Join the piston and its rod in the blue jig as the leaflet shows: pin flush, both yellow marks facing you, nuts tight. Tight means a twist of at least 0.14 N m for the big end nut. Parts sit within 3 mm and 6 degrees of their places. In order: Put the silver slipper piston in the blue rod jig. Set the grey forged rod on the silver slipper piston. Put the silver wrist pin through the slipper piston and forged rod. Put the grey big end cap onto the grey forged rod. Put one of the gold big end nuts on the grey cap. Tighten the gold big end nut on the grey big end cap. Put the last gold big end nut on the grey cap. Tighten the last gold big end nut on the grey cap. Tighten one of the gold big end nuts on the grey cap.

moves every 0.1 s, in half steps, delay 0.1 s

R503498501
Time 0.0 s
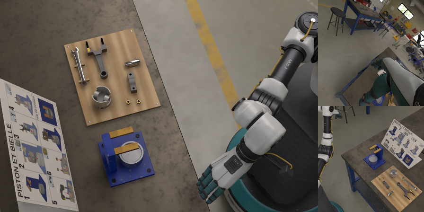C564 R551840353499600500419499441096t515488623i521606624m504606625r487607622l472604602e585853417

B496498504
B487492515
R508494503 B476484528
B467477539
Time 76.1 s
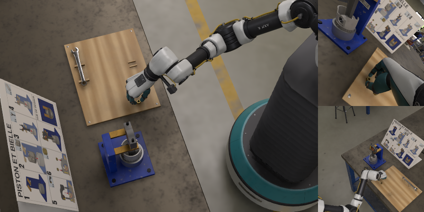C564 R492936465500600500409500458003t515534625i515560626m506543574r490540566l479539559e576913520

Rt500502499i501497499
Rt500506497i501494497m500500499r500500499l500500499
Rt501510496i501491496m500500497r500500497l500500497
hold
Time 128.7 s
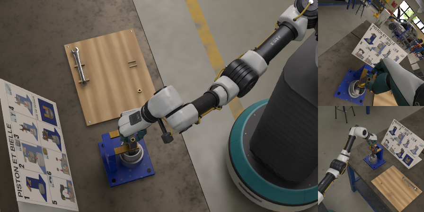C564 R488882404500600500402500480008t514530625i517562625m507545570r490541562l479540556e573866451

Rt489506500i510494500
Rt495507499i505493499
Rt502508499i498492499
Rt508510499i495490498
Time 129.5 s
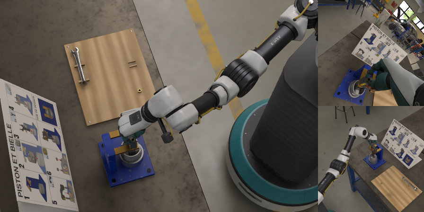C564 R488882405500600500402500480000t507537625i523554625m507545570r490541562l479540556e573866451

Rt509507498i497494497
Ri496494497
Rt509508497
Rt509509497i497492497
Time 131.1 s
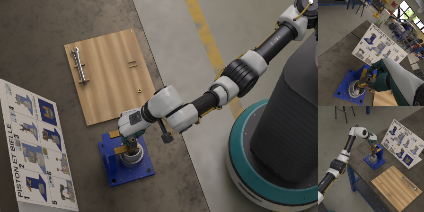C564 R488882405500600500402500480000t505538624i525553624m507545570r490541562l479540556e573866451

Rt509506500i496494499
Ri497495498
Rt509505499i497495497
Rt509506498i497494497
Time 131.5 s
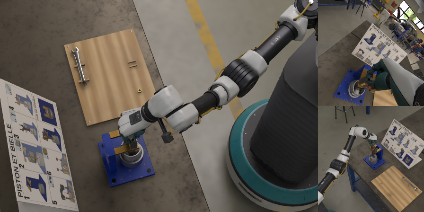C564 R488882405500600500402500480000t507537625i523554625m507545570r490541562l479540556e573866451

Rt510507497i497494497
Ri496493497
Rt509509497
Rt508510497i498492497
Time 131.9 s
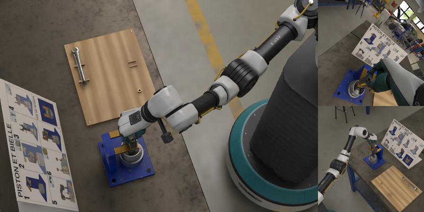C564 R488882405500600500402500480001t512534625i518556625m507545570r490541562l479540556e573866451

Rt507511497
Rt504499500i499502500
Rt503496500i499505500
Ri499505500
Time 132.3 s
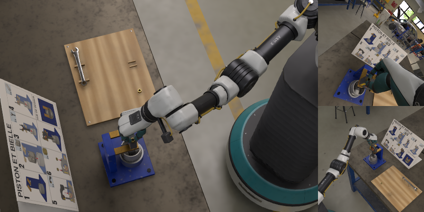C564 R488882405500600500402500480003t515533625i516558625m507545570r490541562l479540556e573866451

Rt497497500i503503500
Rt491501500i508500500
Rt488504500i511496500
Rt489506500i509494500
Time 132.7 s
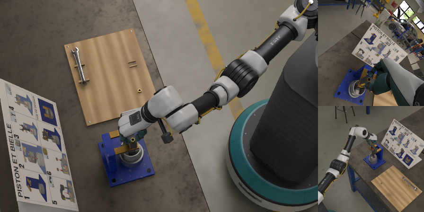C564 R488882404500600500402500480007t510531625i521561625m507545570r490541562l479540556e573866451

Rt496507499i503493499
Rt504509499i497491498
Rt509510498i495490497
Rt510506499i496493498
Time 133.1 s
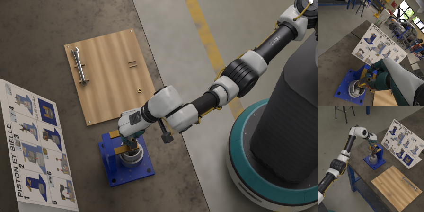C564 R488882405500600500402500480000t505539625i525552624m507545570r490541562l479540556e573866451

Ri497495498
Ri497495498
Rt508506499i496495498
Rt509507498i496494497
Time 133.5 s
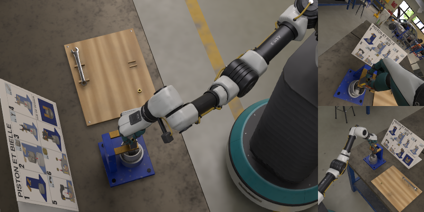C564 R488882405500600500402500480000t507537625i523554625m507545570r490541562l479540556e573866451

Ri496494497
Rt510508497i497493497
Rt509509497i497492497
Rt508510497
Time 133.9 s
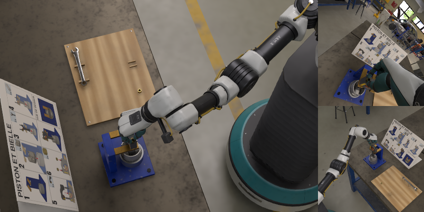C564 R488882405500600500402500480001t511534625i518556625m507545570r490541562l479540556e573866451

Rt504500500i498501500
Rt503498500i500504500
Rt502496500i500505500
Rt499497500i502504500
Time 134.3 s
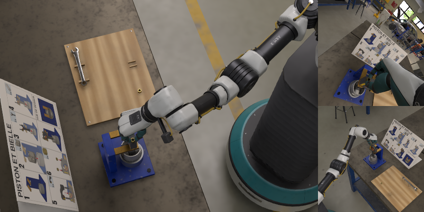C564 R488882405500600500402500480006t516532625i516560625m507545570r490541562l479540556e573866451

Rt493499500i505501500
Rt489503500i510497500
Rt488506500i510494500
Rt494507499i506494499
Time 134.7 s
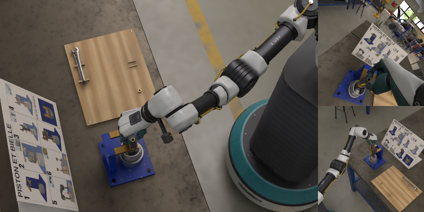C564 R488882405500600500402500480006t508531625i524560626m507545570r490541562l479540556e573866451

Rt501508499i499492498
Rt507510499i495491498
Rt509509499i495490498
Rt509505500i497495499
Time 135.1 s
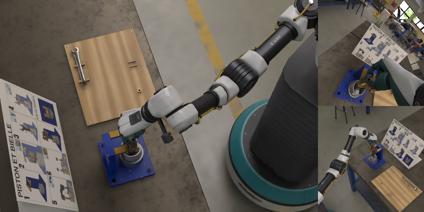C564 R488882405500600500402500480000t505539625i524553625m507545570r490541562l479540556e573866451

Rt509505499i497495498
Ri497495497
Rt509506498i496495497
Rt509507498
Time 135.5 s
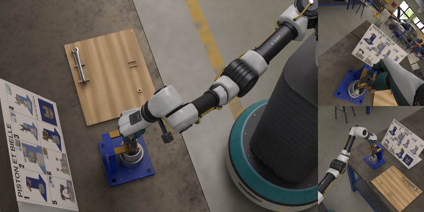C564 R488882405500600500402500480000t507537625i522554625m507545570r490541562l479540556e573866451

Rt510508497i497493497
Ri497493497
Rt509510497i498492497
hold
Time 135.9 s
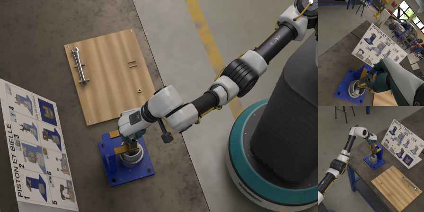C564 R488882405500600500402500480001t512534625i517557625m507545570r490541562l479540556e573866451

Rt504507498i500494498
Rt503500499i499501499
Rt503495500i499505500
Ri499505500
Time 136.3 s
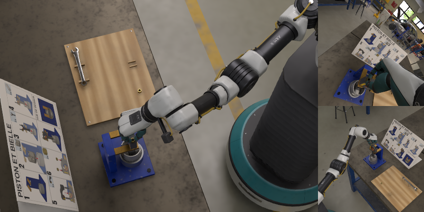C564 R488882405500600500402500480003t514533625i516558625m507545570r490541562l479540556e573866451

Rt501497500
Rt499499500i500502500
hold
Rt501500500
Rt500501500m500500502r500500501l500500501
